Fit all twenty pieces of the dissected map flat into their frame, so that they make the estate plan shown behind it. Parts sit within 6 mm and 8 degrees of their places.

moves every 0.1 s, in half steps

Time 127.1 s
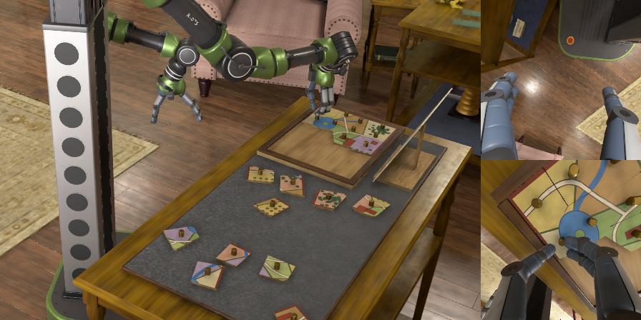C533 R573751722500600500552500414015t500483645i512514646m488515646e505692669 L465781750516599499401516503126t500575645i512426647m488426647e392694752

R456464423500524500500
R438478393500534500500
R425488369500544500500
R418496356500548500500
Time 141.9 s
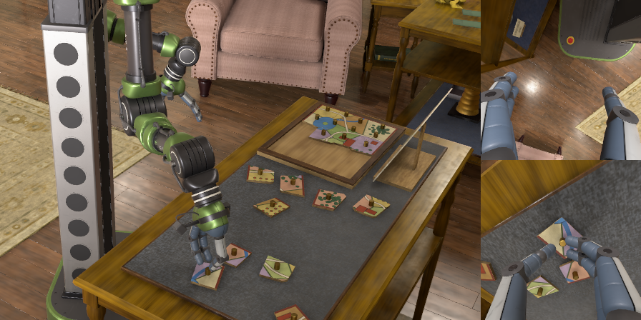C533 R499754540500600500438500579015t500484645i512515646m488515647e453716631 L464781750516599499401516503126t500575645i512426647m488426647e392694752

hold
hold
R500514503
R500526503501500501500t500504500i500496500m500496500
R500532503i500495500m500495500
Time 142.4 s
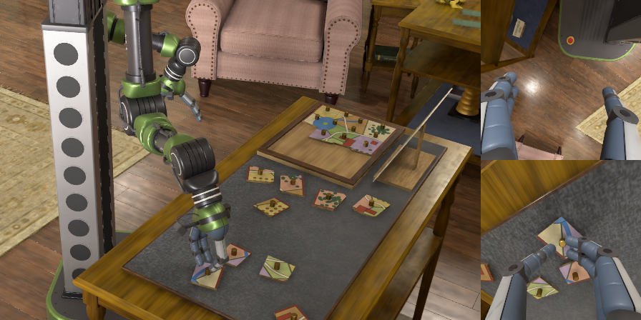C533 R499755540500600500438500579013t500485645i512515646m488515647e453716631 L464781750516599499401516503126t500575645i512426647m488426647e392694752

R500528500t500504500m500495500
Rt500504500i500495500m500495500
R500508500t500504500i500495500m500495500
Rt500499500i500499500m500495500
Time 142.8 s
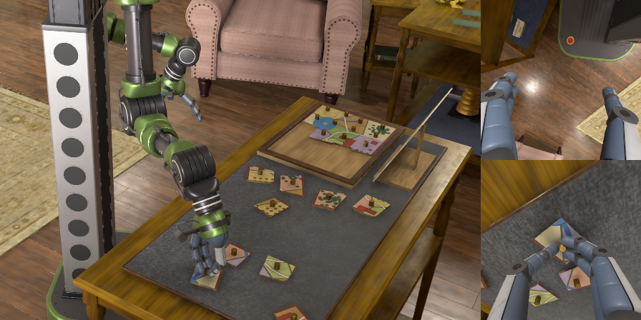C533 R499759540500600501438499579004t500489646i512510647m488509647e453716631 L464781750516599499401516503126t500575645i512426647m488426647e392694752

R500500503t500501499i500499499m500499499
Rt500503499i500498499m500499499
R500496503
R499478501
R500458503t500502499m500498499
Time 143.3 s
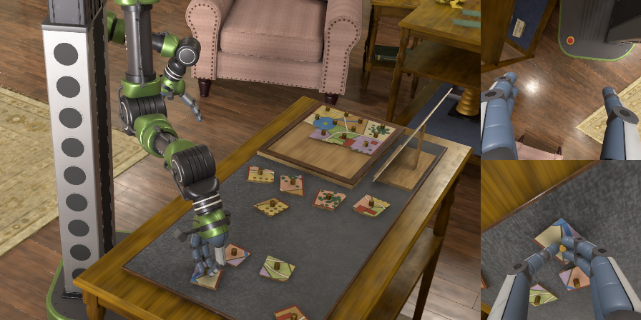C533 R499759541500600501438499579003t500489645i512510647m488509647e453716632 L464781750516599499401516503126t500575645i512426647m488426647e392694752

R506442514500494500500
R514436534500484500500
R526448570500468500500
R540462604500452500500
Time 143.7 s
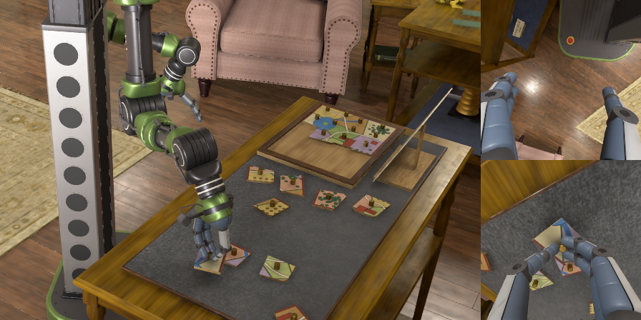C533 R501750545500600500433500574003t500489645i512509647m488509647e453716633 L464781750516599500401516503126t500575645i512426647m488426647e392694752

R551478635500436500500
R558488653500426500500
R560494665500422500500
R562496669501420499500
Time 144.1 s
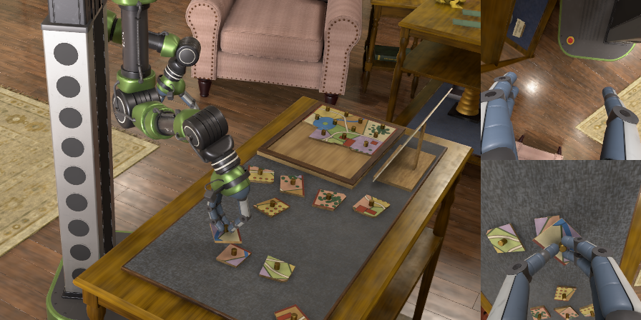C533 R509747567499600499411499545003t500489645i512509647m488509647e447716643 L464781750516599499401516503126t500575645i512426647m488426647e392694752

R563498670501418499500
R565498669501418499500
R565500669501418499500
R565500669503420500500
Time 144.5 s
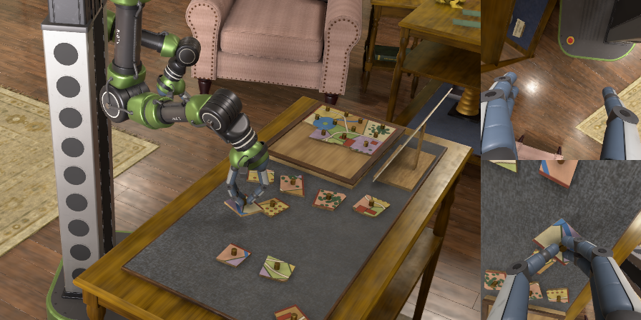C533 R519747594499600498400499502003t500489645i512509647m488509647e439715648 L464781750516599499401516503126t500575645i512426647m488426647e392694752

R565500669503420500500
R565500669503418500500
R563500670503418500500
R563500670503418500500
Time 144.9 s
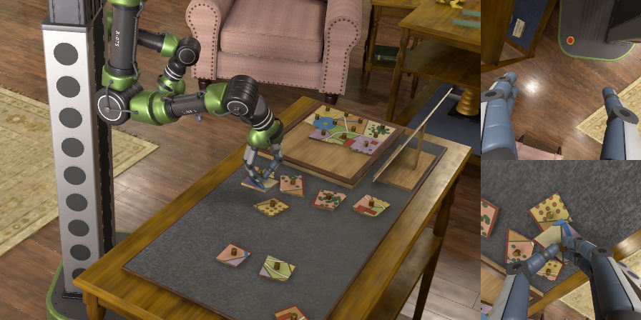C533 R529746621499600498409499459003t500489645i512509647m488509647e437715645 L464781750516599499401516503126t500575645i512426647m488426647e392694752

R563498670503418500500
R566498670503418500500
R566498670503420500500
R566498670504420499500
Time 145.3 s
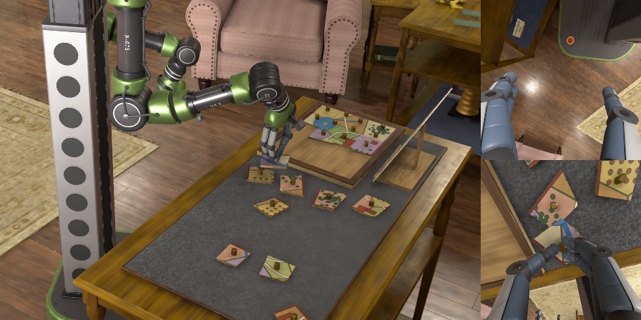C533 R539746647499600498436498423003t500489645i512509647m488509647e446716640 L464781750516599499401516503126t500575645i512426647m488426647e392694752

R566498670504420499500
R566498670503418500500
R565498672503418500500
R566498670503418500500
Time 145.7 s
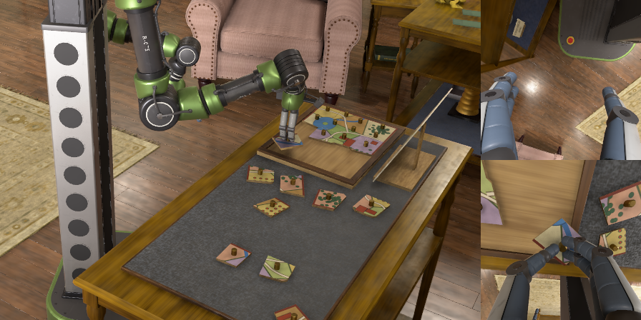C533 R550746674500600499475499403003t500489645i512509647m488509647e464715643 L465781750516599499401516503126t500575645i512426647m488426647e392694752

R563502668503422500500
R560508659503426500500
R549518633501436499500
R537526604501450499500
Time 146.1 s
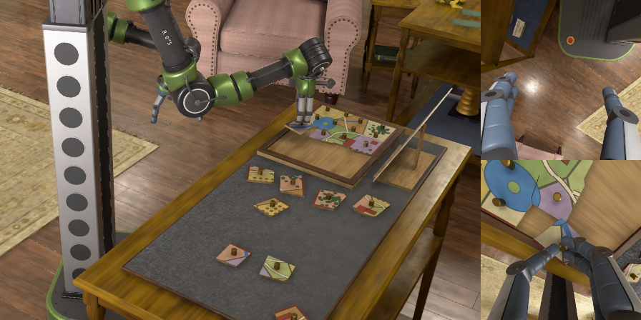C533 R559748699500600499516499401003t500489645i512509647m488509647e483709653 L465781750516599499401516503126t500575645i512426647m488426647e392694752

R523530564501468499500
R511526534
R504516513
R500508503
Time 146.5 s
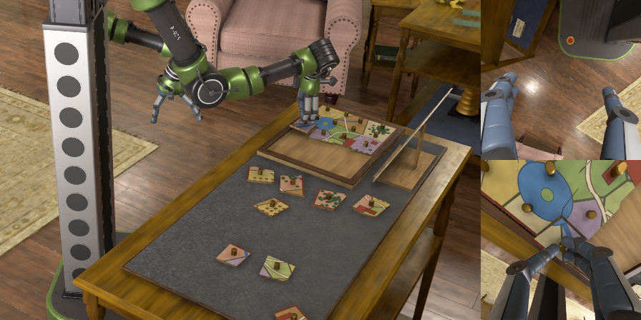C533 R562752708500600499530499405003t500489645i512509647m488509647e488706657 L465781750516599499401516503126t500575645i512426647m488426647e392694752

hold
hold
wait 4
R497498497
hold
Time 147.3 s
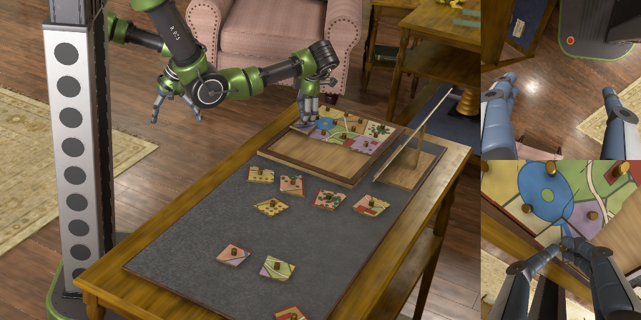C533 R562753708501600500530499405003t500489645i512509647m488509647e488706657 L465781750516599499401516503126t500575645i512426647m488426647e392694752

hold
hold
R499500499500498500500
R499504499500496500500
R499508499
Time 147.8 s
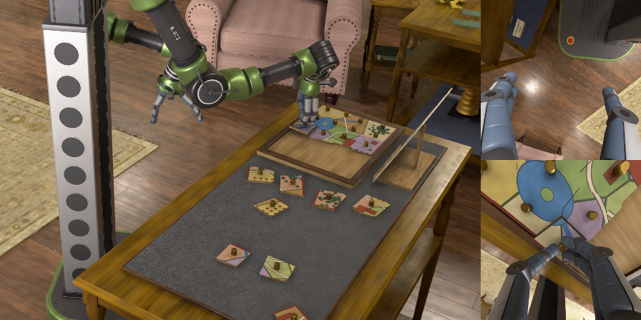C533 R562753708501600500531499405003t500489645i512509647m488509647e488706657 L465781750516599499401516503126t500575645i512426647m488426647e392694752

R499512499
R500514500
R501512499
R501510499
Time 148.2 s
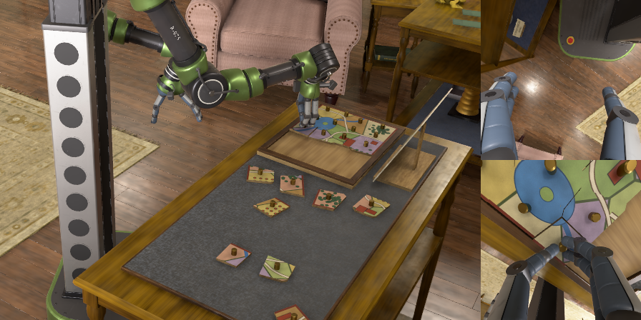C533 R562755708500600500532499405003t500489645i512509647m488509647e489706657 L465781750516599499401516503126t500575645i512426647m488426647e392694752

R500508500t500501500m500499500
R499506499i500499500m500499500
R497504500t500499500i500501500m500501500
Rt500498500i500503500m500502500
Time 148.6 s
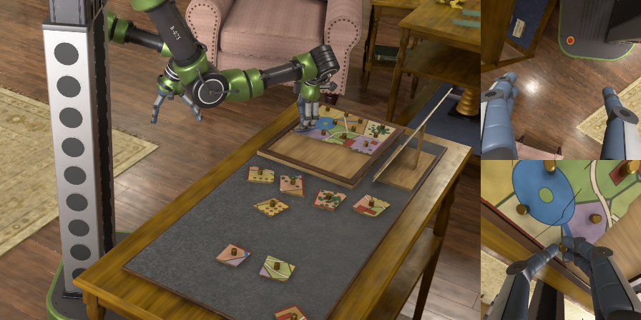C533 R563756708501600500532499405004t500488645i512510647m488509647e489705657 L465781750516599499401516503126t500575645i512426647m488426647e392694752

Rt500496500i500504500m500504500
Rt500495500i500505500m500505500
Rt500497500
R499498499m500503500
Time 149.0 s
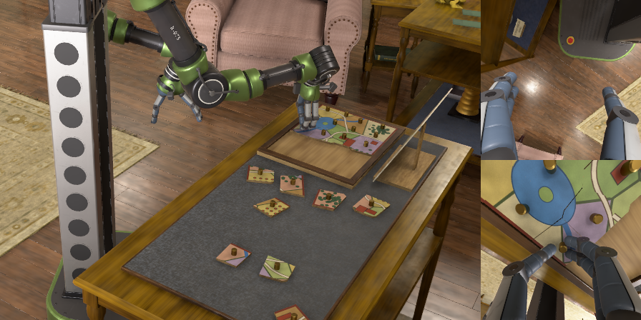C533 R563757708500600500532499405014t500484645i512515647m488514647e489706657 L465781750516599499401516503126t500575645i512426647m488426647e392694752

R499496499
R499482499
R499466496
R496454487
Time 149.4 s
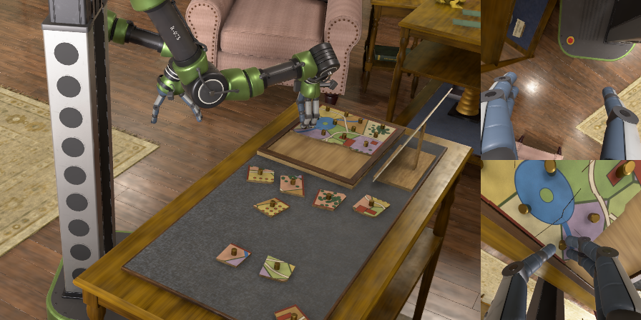C533 R563754707501600500532499405015t500484645i512515647m488515647e489706657 L465781750516599499401516503126t500575645i512426647m488426647e392694752

R493450470500504500500
R487460438500510500500
R481472406500516500500
R476486378501522501500
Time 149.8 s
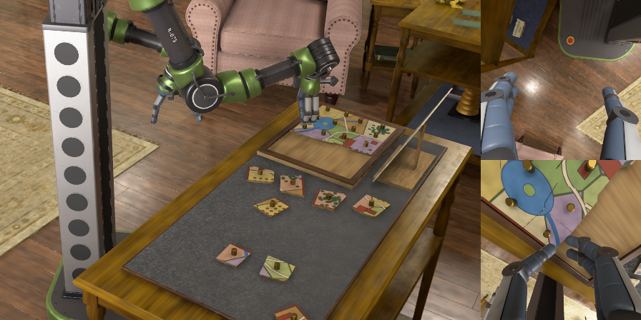C533 R561748698501600500526500404015t500484645i512515647m488515647e486707654 L465781750516599499401516503126t500575645i512426647m488426647e392694752

R473496361501524501500
R470502353500526500500
R471504350499526501500
R471504350499526501500
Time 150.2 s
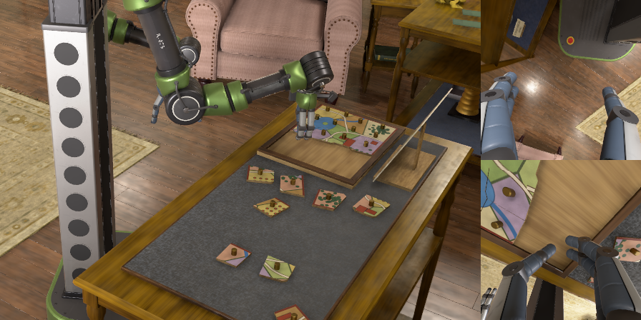C533 R557748674500600501512501401015t500484645i512515647m488515647e477712645 L465781750516599499401516503126t500575645i512426647m488426647e392694752

R471504350499526501500
R471506350499526501500
R472510351499526501500
R475518363499524501500
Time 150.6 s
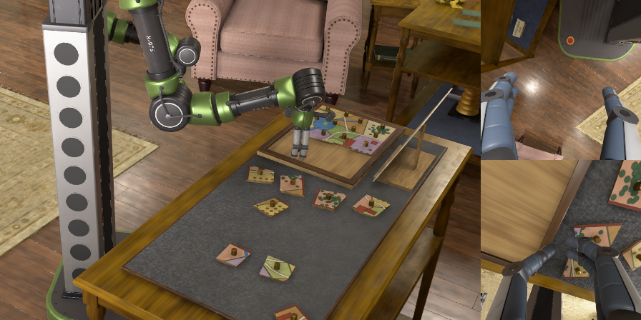C533 R553749650500600501498501400015t500484645i512515647m488515647e470714639 L465781750516599499401516503126t500575645i512426647m488426647e392694752

R477524380499522501500
R481524412
R486520443499510499500
R492514472
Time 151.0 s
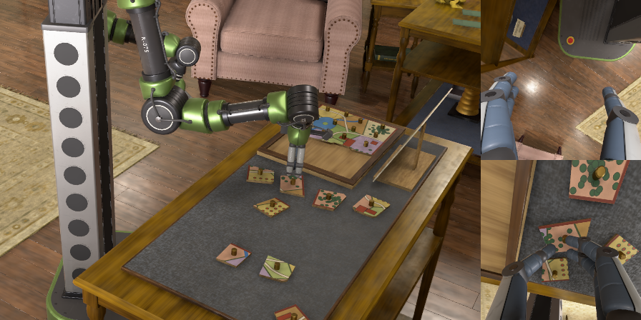C533 R550753636500600501490501401015t500484645i512515647m488515647e466714636 L465781750516599499401516503126t500575645i512426647m488426647e392694752

R497506489
hold
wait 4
R501500501
hold
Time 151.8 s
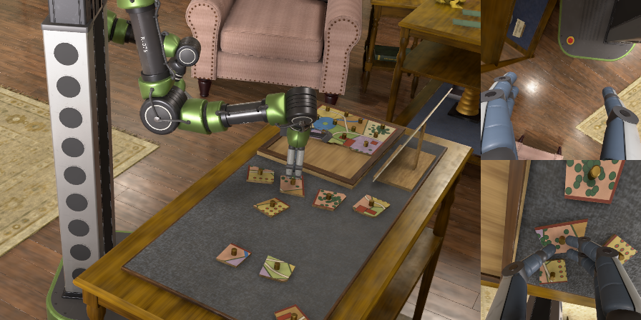C533 R550754635500600500489500401015t500484645i512515647m488515647e466714636 L465781750516599499401516503126t500575645i512426647m488426647e392694752

hold
hold
hold
R497514500
R497528500499500501500t500504500i500495500m500495500
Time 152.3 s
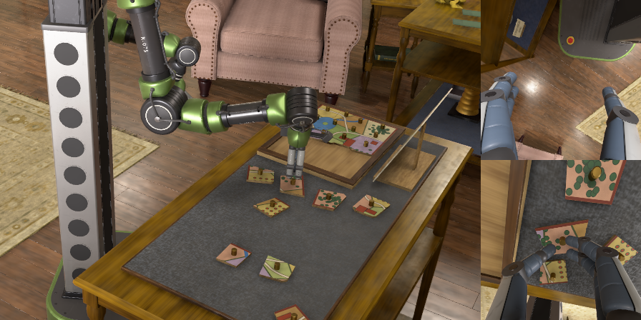C533 R550754636500600500489500401015t500484645i512515647m488515647e466714636 L465781750516599499401516503126t500575645i512426647m488426647e392694752

R497534500t500505500i500494500
R499528501t500505500i500494500m500494500
R499516501t500505500i500494500m500494500
Rt500503500i500494500m500494500
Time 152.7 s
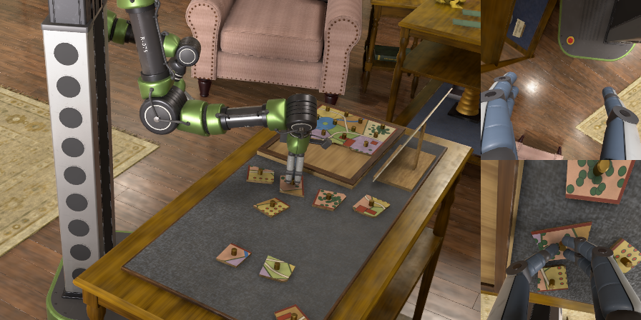C533 R550759636499600500489500401004t500489646i512510647m488510647e465715636 L465781750516599499401516503126t500575645i512426647m488426647e392694752

Rt500502499i500498499m500498499
hold
hold
R500498500
R499480499i500498499
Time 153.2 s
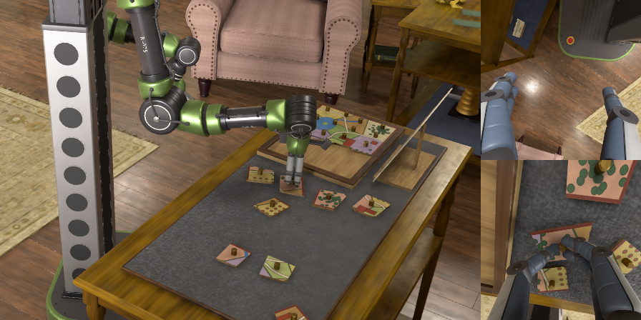C533 R550759636499600500489500401003t500489645i512509647m488509647e465715636 L465781750516599499401516503126t500575645i512426647m488426647e392694752

R500458500
R510440507500504500500
R524436519500508500500
R551446537500516500500
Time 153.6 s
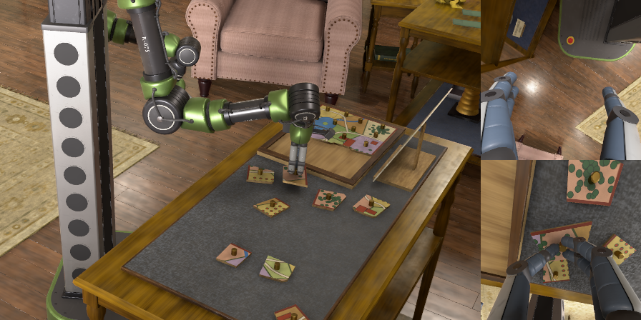C533 R552750637500600500486500401003t500489645i512509647m488509647e467714636 L465781750516599499401516503126t500575645i512426647m488426647e392694752

R576460555500524500500
R601476572500532500500
R616486582501538499500
R624492586501542499500
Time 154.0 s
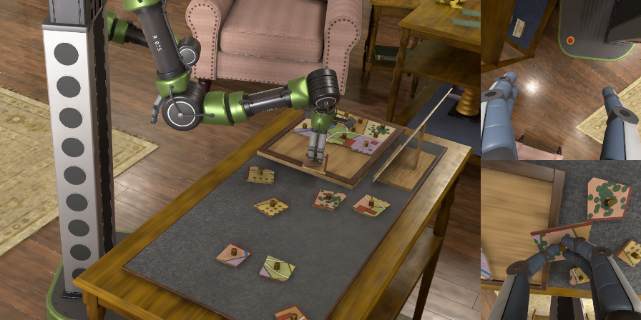C533 R568747648499600500470499405003t500489645i512509647m488509647e478711637 L465781750516599499401516503126t500575645i512426647m488426647e392694752

R626496589500542497500
R622500588500542497500
R616506585500540497500
R598518572500534497500
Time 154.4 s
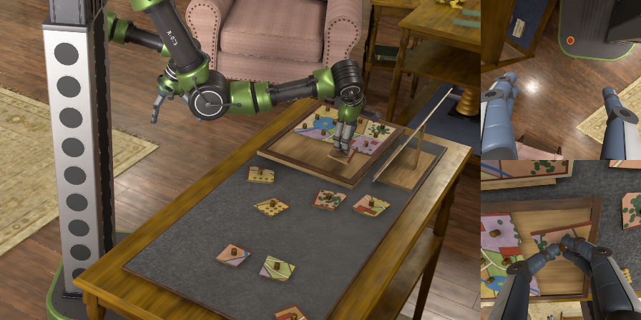C533 R588747662499600500449499414003t500489645i512509647m488509647e492706642 L465781750516599499401516503126t500575645i512426647m488426647e392694752

R576526555500526497500
R546530533
R524528516
R508518506
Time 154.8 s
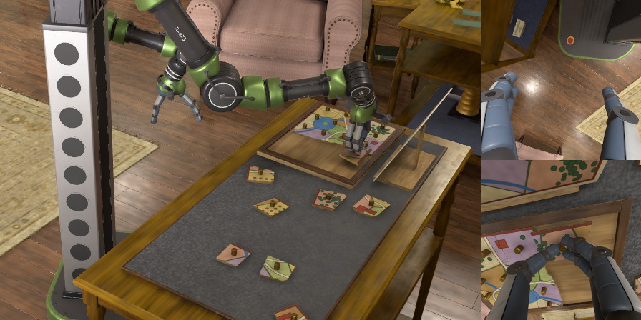C533 R596752668499600500442499419003t500489645i512509647m488509647e500701645 L465781750516599499401516503126t500575645i512426647m488426647e392694752

hold
hold
hold
R497500500500502500500
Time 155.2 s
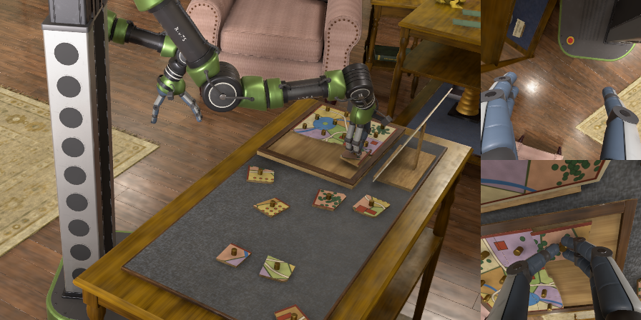C533 R596753668500600500441500419003t500489645i512509647m488509647e500701645 L465781750516599499401516503126t500575645i512426647m488426647e392694752

hold
hold
hold
R499500499500502500500
R500502497500506500500
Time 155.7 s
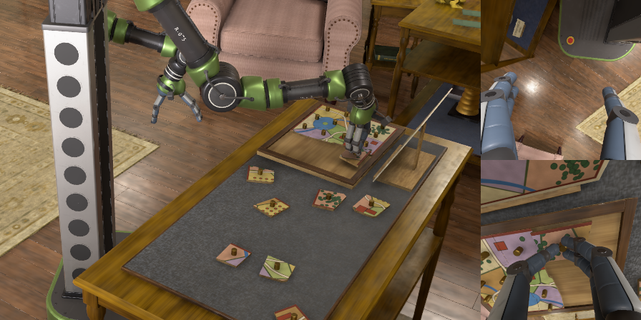C533 R596753668500600500441500420003t500489645i512509647m488509647e500701645 L465781750516599499401516503126t500575645i512426647m488426647e392694752

R500506497
R500512497
R503514500
R506512503
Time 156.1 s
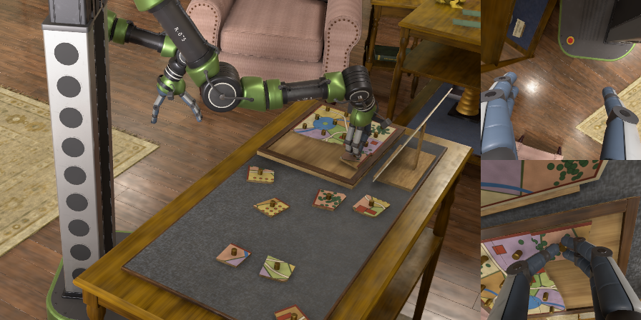C533 R596755667500600500439500421003t500489645i512509647m488509647e500701645 L465781750516599499401516503126t500575645i512426647m488426647e392694752

R506510503
R503508503
Rt500500499i500500499m500500499
Rt500497500i500504500m500504500
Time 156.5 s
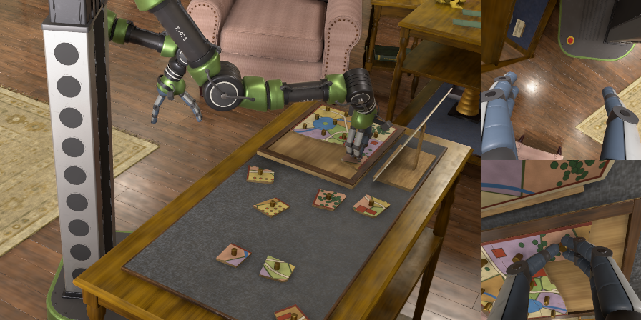C533 R597756668500600500439500421003t500489645i512509647m488509647e500701645 L465781750516599499401516503126t500575645i512426647m488426647e392694752

Rt500495500i500506500m500506500
R499500499t500495500i500506500m500506500
Rt500497500
R499496499
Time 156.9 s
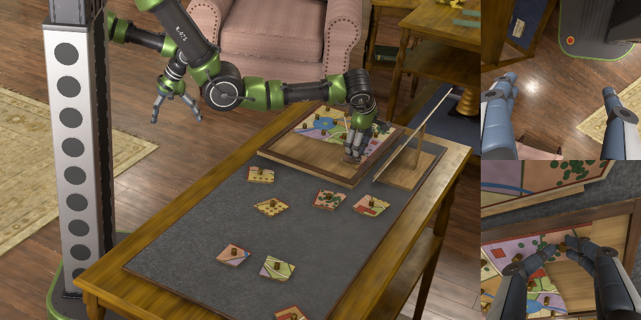C533 R597756668500600500439500421014t500484645i512515646m488515646e500701645 L465781750516599499401516503126t500575645i512426647m488426647e392694752

R499482499
R497468497
R496456487500494500500
R489454472500486500500
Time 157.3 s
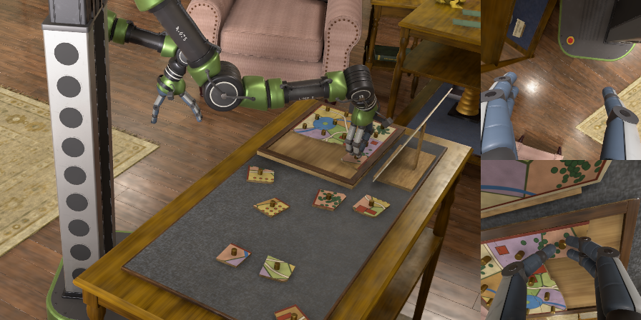C533 R597753667500600500439500421015t500484645i512516646m488516646e500701645 L465781750516599499401516503126t500575645i512426647m488426647e392694752

R465462447500468500500
R437476424500452500500
R409490404500436500500
R402498391500428500500
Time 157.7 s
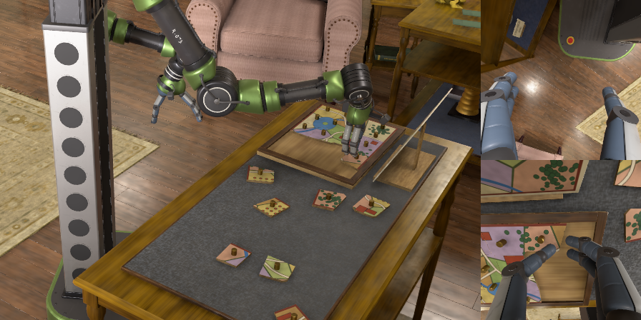C533 R589748657500600500458500409015t500484645i512516646m488516646e496703640 L465781750516599499401516503126t500575645i512426647m488426647e392694752

R433502375501428501500
R480504360501436501500
R534506355501446501500
R568510361500458500500
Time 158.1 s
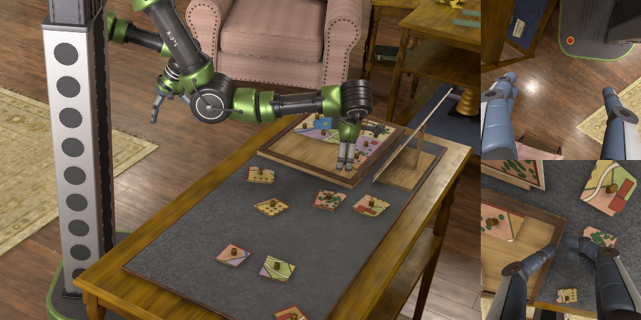C533 R583749636500600500493500400015t500484645i512516646m488516646e497702632 L464781750516599499401516503126t500575645i512426647m488426647e392694752

R583516376500468500500
R580520396500478500500
R560520424500486500500
R536516454
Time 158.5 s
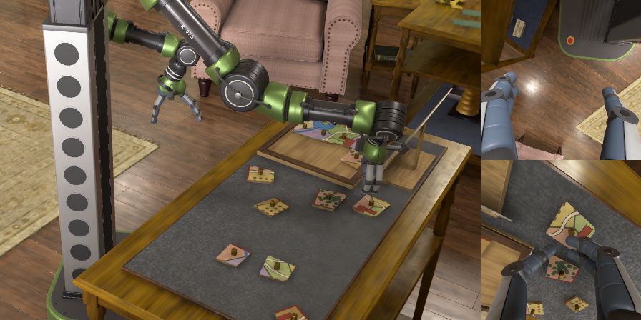C533 R597752618500600501508501400015t500484645i512516646m488516646e515687622 L465781750516599499401516503126t500575645i512426647m488426647e392694752

R517510478497496500500
R506504492
hold
hold
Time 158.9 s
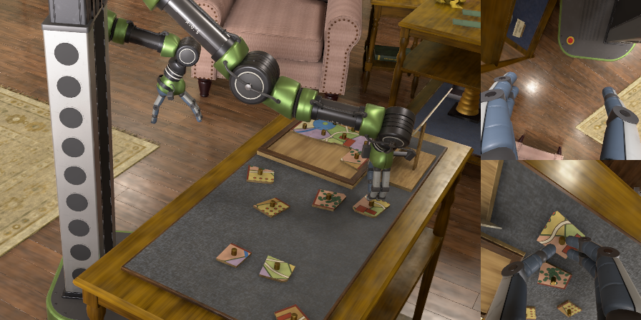C533 R599754615500600500510500400015t500484645i512516646m488516646e519682621 L465781750516599499401516503126t500575645i512426647m488426647e392694752

hold
R497514500501500499500
R497528500t500503500i500496500m500496500
R497532500t500504500
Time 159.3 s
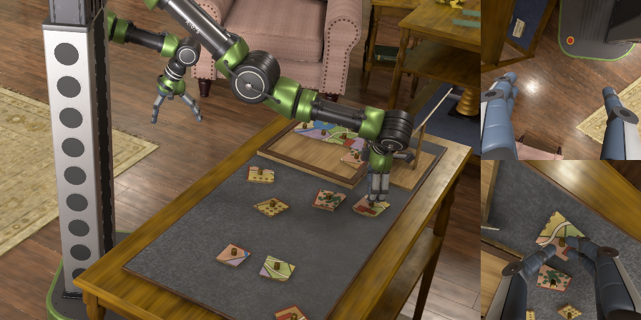C533 R599756615500600500510500400012t500485645i512514646m488514646e519682620 L465781750516599499401516503126t500575645i512426647m488426647e392694752

R499526501t500504500i500496500m500495500
R497516503t500504500i500495500m500495500
Rt500504500m500495500
Rt500504500i500495500m500495500
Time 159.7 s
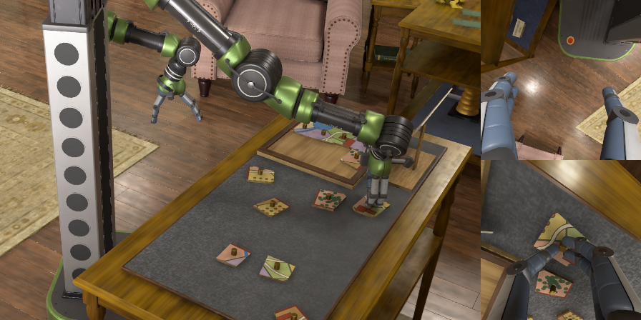C533 R599759616500600500510500400003t500489646i512510647m488510647e520680620 L465781750516599499401516503126t500575645i512426647m488426647e392694752

R497500500t500499500i500495500m500501500
Ri500494500
R497496500t500503499i500498499m500497499
R499478501i500501499
R499456501
